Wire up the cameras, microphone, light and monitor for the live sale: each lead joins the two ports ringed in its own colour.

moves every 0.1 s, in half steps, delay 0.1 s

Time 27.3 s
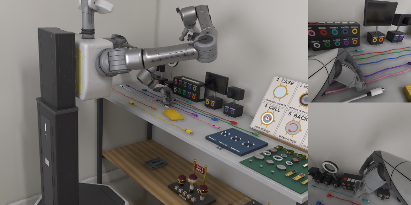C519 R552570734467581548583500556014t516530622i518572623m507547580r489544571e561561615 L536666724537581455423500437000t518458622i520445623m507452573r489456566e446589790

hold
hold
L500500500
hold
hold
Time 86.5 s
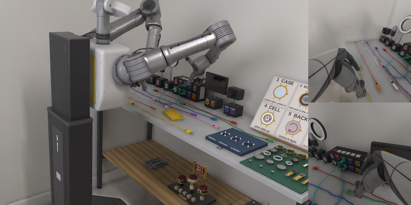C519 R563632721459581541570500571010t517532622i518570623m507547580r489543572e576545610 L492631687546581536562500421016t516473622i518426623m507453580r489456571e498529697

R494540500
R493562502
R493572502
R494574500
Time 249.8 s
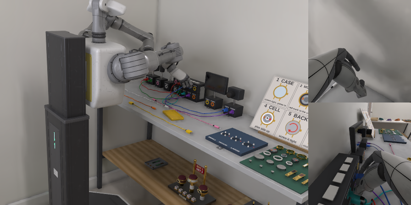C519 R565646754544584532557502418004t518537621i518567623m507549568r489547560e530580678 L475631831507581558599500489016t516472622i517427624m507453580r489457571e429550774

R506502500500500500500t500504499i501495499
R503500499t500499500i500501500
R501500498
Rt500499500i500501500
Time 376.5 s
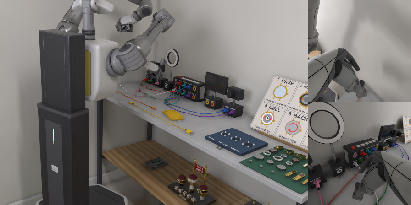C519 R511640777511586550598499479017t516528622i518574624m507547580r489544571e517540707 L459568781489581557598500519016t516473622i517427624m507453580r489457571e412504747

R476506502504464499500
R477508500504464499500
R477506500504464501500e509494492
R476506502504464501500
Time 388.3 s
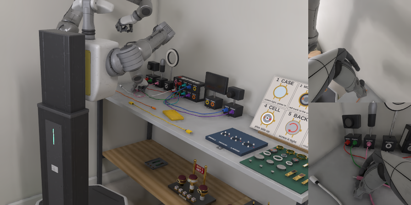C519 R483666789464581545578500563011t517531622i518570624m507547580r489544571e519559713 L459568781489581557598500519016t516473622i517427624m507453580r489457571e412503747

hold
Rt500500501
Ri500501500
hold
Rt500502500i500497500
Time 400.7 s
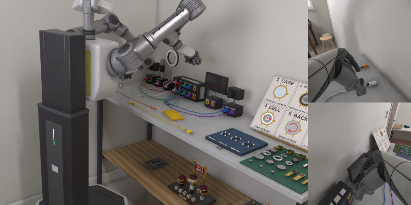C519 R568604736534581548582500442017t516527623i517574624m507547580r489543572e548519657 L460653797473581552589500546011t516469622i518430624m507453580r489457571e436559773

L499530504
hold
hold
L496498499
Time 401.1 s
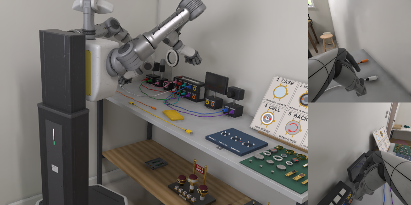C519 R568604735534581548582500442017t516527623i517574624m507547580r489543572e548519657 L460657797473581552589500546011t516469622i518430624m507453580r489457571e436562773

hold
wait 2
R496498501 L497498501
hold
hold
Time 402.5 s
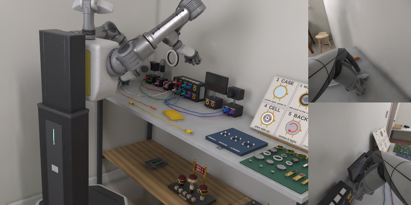C519 R568604736534581548582500442017t516527623i517574624m507547580r489543572e547519657 L455665807475581552590500543010t517469622i518430624m507453580r489457571e432570777

hold
R498498499
hold
Lt500499500i500501500
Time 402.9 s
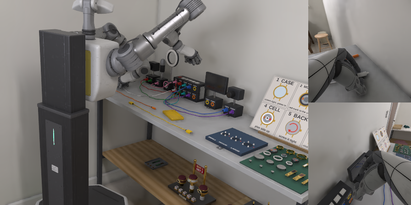C519 R568604736534581548582500442017t516527623i517574624m507547580r489543572e547519657 L455666807475581553591500542009t517468622i518431624m507453580r489457571e433571777

Lt500496500i500505500
hold
hold
Lt500497501i500504501
Lt500497501i500504501
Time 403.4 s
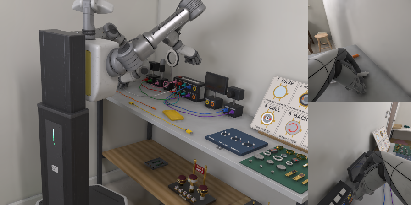C519 R568604736534581548582500442017t516527623i517574624m507547580r489543572e547519657 L455666807475581553591500542004t517464622i519435623m507453580r489457571e433571777

Lt501496500i501504500
Lt500499500i500500499
Lt500497499i500504498r500500499
Lt500493498i501508497m500500497r500500497
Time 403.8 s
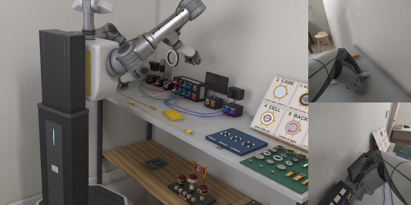C519 R568604736534581548582500442017t516527623i517574624m507547580r489543572e547519657 L455666807475581553591500542001t518462622i519437623m507453580r489457571e433571777

Lt501490497i502511495
L496496499t501490497m500500496r500500497
L496488499t501490497m500500497r500500497
L498480499t500492498i501507497m500500497r500500497
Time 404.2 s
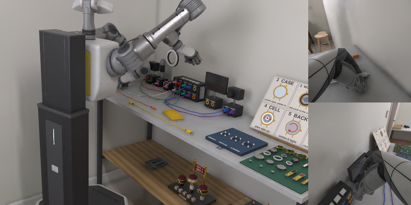C519 R568604736534581548582500442017t516527623i517574624m507547580r489543572e547519657 L455666807475582552591500542000t518461622i519439623m507453575r489457567e432570777

L499474497t500496499i501504499m500500497r500500497
L499470497t500497499i501503499m500500497r500499497
L498470499i501504498m500500497r500499497
L498480499m500499497r500499498
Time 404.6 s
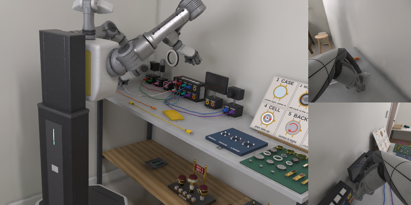C519 R568604736534581548582500442017t516527623i517574624m507547580r489543572e547519657 L455661807475581552591500542000t518461622i519439624m507453572r489456564e431566777

Lr500499499
hold
hold
L515480493500510500500t501492497i501508496m500500501
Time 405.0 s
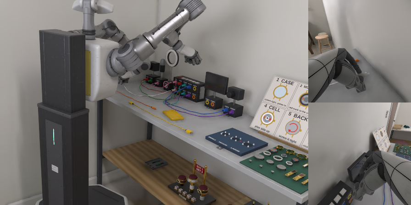C519 R568604736534581548582500442017t516527623i517574624m507547580r489543572e547519657 L455659807475582552591500542000t518462622i519439624m507452570r489455562e431565777

L534458486498518499500t501486495i502513493
L549442481497526497500t502483493i503515491m500500499r500499499
L556440479496530499500t501483493i503516491
L558446479498532499500t501484494m500499498r500499499
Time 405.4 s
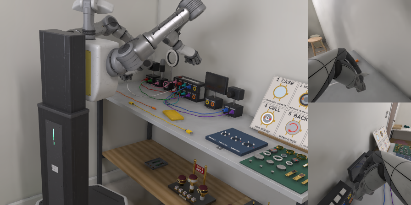C519 R568604736534581548582500442017t516527623i517574624m507547580r489543572e547519657 L465649804485583554597500526000t518460622i520440623m507452569r489454561e434557773

L556458479498534499500t501484494
L551474481496534499500t502483493i500515492
L548488483496534501500t502483493r500500499
L546496484496532501500t502483492
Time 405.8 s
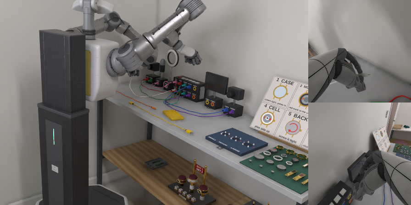C519 R568604736534581548582500442017t516527623i517574624m507547580r489543572e547519657 L477644800499584554600500501000t518460622i521440623m507451568r489454561e438552768

L543496485496532499500
L544496483496534499500e519490481
L544498483498534499500
L544498483497532501500
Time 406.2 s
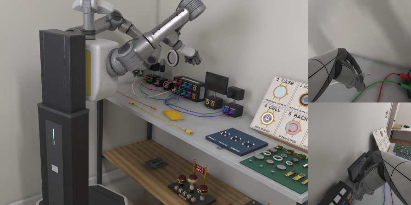C519 R568604736534581548582500442017t516527623i517574624m507547580r489543572e547519657 L488643796511586550597500478000t518460622i520440623m507451568r489454560e442549764

L545498486496532501500
L545498486496534501500
L543496485497534501500t503481492i503516491
L543496485498534499500t503482492i502516491m500500499
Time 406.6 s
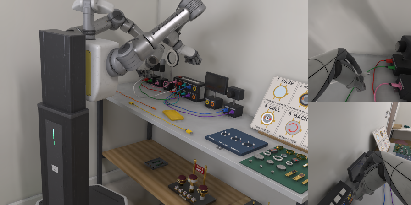C519 R568604736534581548582500442017t516527623i517574624m507547580r489543572e547519657 L498643793522587544589501455000t518460622i519440623m507451568r489454560e445548761

L545498486498532499500t503483492i503514492
L548502489497532501500t503481491i503516491
L551506494497530501500t503482492
L554512502497528501500t503480490i501518489
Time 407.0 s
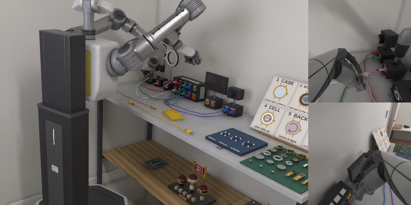C519 R568604736534581548582500442017t516527623i517574624m507547580r489543572e547519657 L510644790530588536576501435000t518460622i522440623m507451567r489454560e447549759

L558518509497524501500t504476488i502521486
L554524514498520499500t504473486i503524484
L548532514498516499500t505470483i505527481
L534538512500510500500t505467480i506529478
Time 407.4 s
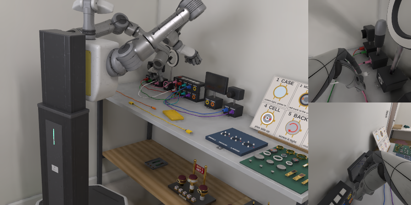C519 R568604736534581548582500442017t516527623i517574624m507547580r489543572e547519657 L522649792534589530566500425000t518460622i520440623m507451567r489454560e452556758

L518544508501506498500t506465479i507530477
L508544507t506465479
L503538503t506468481i507529479
L499524502t505472485i506525483m500500499r500499499
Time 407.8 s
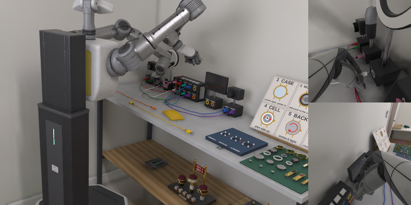C519 R568604736534581548582500442017t516527623i517574624m507547580r489543572e547519657 L525659794535589529564500423000t518459622i519440623m507451567r489454560e455564757

Lt504477488i505521487m500499498r500499498
Lt503482491i503516491
Lt503484492i503515492m500499500
Lm500501501r500500501
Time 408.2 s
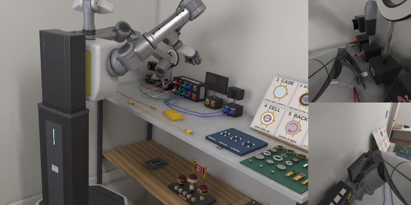C519 R568604736534581548582500442017t516527623i517574624m507547580r489543572e547519657 L525660794535589529564500423000t518460622i521440623m507450566r489453558e455565757

L501498503497502503500
L504498506496504505500
L506498508
L508496507
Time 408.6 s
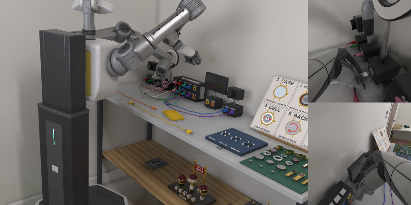C519 R568604736534581548582500442017t516527623i517574624m507547580r489543572e547519657 L526660795533590527562500422000t518460622i521440623m507451567r489453559e455567757

L506496506
L504498506
L505498504t504480490i502518489m500500501r500501501
L507498504t504476488i503521487
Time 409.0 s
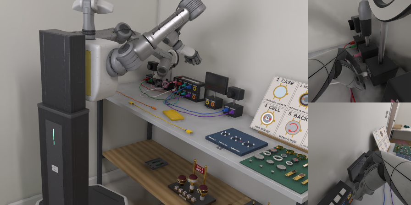C519 R568603736534581548582500442017t516527623i517574624m507547580r489543572e547519657 L528660796533590527562500422000t518460622i520440623m507451567r489453560e456568757

Lt505473486i504525484
L503498503t505470483i505527481
Lt506467480i507529478
Lt506465479i507530477
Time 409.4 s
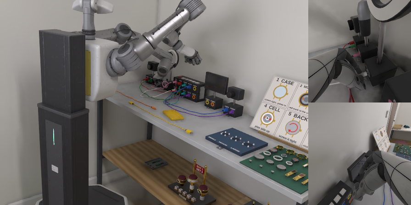C519 R568604736534581548582500442017t516527623i517574624m507547580r489543572e547519657 L528660796533590527562500422000t518460622i519440623m507451567r489454560e456569757

Lt506465479
Lt507466479
hold
L502498505
L506498506t506466478
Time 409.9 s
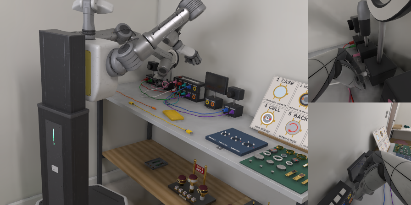C519 R568604736534581548582500442017t516527623i517574624m507547580r489543572e547519657 L528660796533590527562500422000t518459622i519440623m507451567r489454560e456569757

L509498510
L511498512
L509498510
Lt505467480i508532475
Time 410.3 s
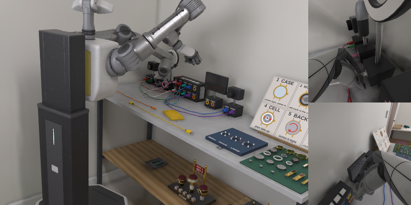C519 R568603736534581548582500442017t516527623i517574624m507547580r489543572e547519657 L529660797533591527562500422000t518459622i519439623m507451567r489454560e457570756

L506498508t505467480
Lt505467480
Lt505467480
L504498506t505467480
L497496501t505467480
L494496498t505467480
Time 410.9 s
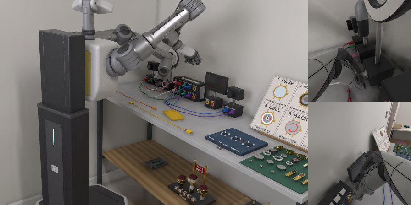C519 R568604736534581548582500442017t516527623i517574624m507547580r489543572e547519657 L529660797533590527562500422000t518459622i519439623m507451567r489454560e456570757

Lt505467479
Lt505467479
Lt504470483i507529479r500499499
Lt503475486i506525483m500499499
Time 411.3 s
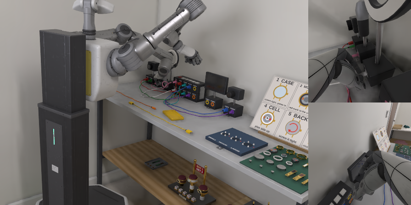C519 R568604736534581548582500442017t516527623i517574624m507547580r489543572e547519657 L529660797533590527562500422000t518459622i519440623m507451567r489453560e456569757

Rt501504500i501497500 Lt501486494i503515492m500500499
Rt501508498i501492498m500500499r500500499 Lt500498499i500501499m500501500r500501501
Rt500502500i500499500m500501500r501500500 L498498499t500501500i500499500m500501501
Rt500501500i500499500 Lm500500501
Ri500501501m500500501 L497490497t500501500i500499500
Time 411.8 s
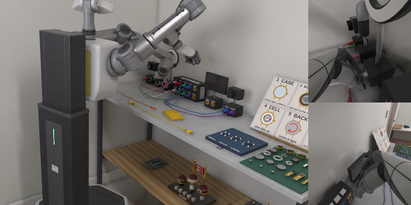C519 R568604736534581548582500442010t517532622i518570623m507547580r489543571e547519657 L529660797533590527562500422000t518461623i519438624m507452567r489454560e456569757

R500498500 L492470493
R500498500r499500500 L484450490t499504500i499496500
L475436492t499507500i499492500m500501505r500502505
L467428491t499510500i499490500m500501506r500501506
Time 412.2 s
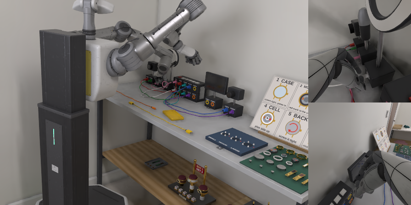C519 R568604736534581548582500442010t517532622i518570624m507547581r489543571e548519657 L527653796534590527562500422004t517463623i518435624m507451568r489454561e453560758

L460424495500496500500m500500506r500501506
L449422500500490500500m500500506r500501506
L435420505501480498500m500500506
L425420510503470497500i500499500m500501505r500501503
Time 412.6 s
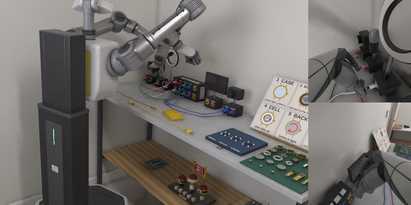C519 R568604736534581548582500442010t517532622i518570624m507547581r489543571e548519657 L518637795533590529566500425016t516472623i518427624m507452576r489456569e445546760

R496498499 L421420515503466497500
L421420520503466497500
L423420522504464499500
L423420522504464499500
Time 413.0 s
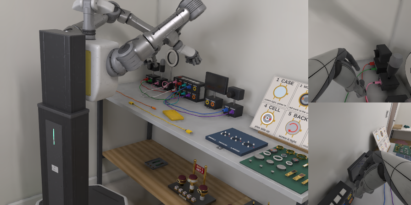C519 R568604736534581548582500442010t517532622i518570624m507547581r489543571e548519657 L502621799528588539582500442016t516472623i518426624m507453580r489457571e434534762

L425420523504464499500
R490500499500504500500 L426420524505464498500
R473504497500512500500 L424420525505462498500
R454512497500520500500 L424418525504462499500
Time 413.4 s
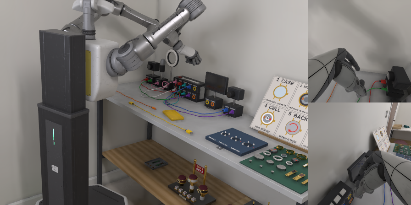C519 R566604736535581546579500439010t517532622i518570624m507547581r489543571e547519659 L485602805517586549595499468016t516472623i518426624m507453580r489457571e424525763

R437516498500528500500 L423418527506464500500
R429518499500532500500 L423420527506464500500
R425520498500534500500 L424420525506462500500
R425522496500536500500 L426420524506464502500
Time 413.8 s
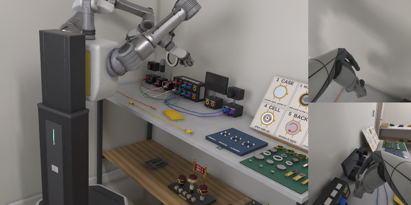C519 R555608735544581539567500425010t517532622i518570624m507547581r489543571e540521673 L471587810506584554599499490016t516472623i518426624m507453580r489457571e415519763

R425522496499536502500 L429420522506466502500e475478492
R427522496499536502500 L435430518506468502500
R428522495499536502500e462526563 L447444514504474501500
R428522495500536500500 L465462509504482501500
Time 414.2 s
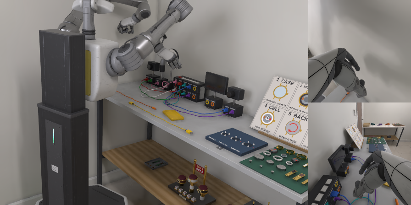C519 R540613734552581526545500411010t517532622i518570624m507547581r489543571e532525687 L456572815492582557599500514016t516472623i518426624m507453580r489457571e408514761

R429520497500534500500 L484482503
R429522497499534502500
R430522495499536502500
R430522495499536502500 L501498496500500500500
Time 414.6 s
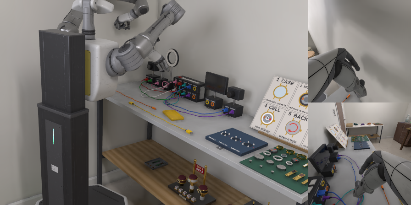C519 R525617733557581512521500402010t517532622i518570624m507547581r489543571e525531697 L453568816489581557598500519016t516472623i518426624m507453580r489457571e408514761

R430522495499534502500 L499498497
R430522495502534501500
R430522495502536501500
R432520496501536503500
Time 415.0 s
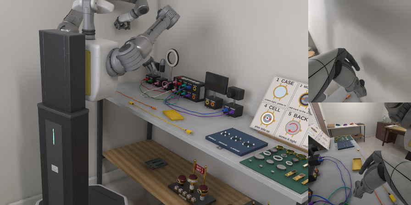C519 R510622732559581497495500400010t517532622i518570624m507547581r489543571e520539705 L453568816489581557598500519016t516472623i518426624m507453580r489457571e408514761

R434520496499534502500
R442518495499530502500e480528523
R455514495502524501500
R470510496502516501500
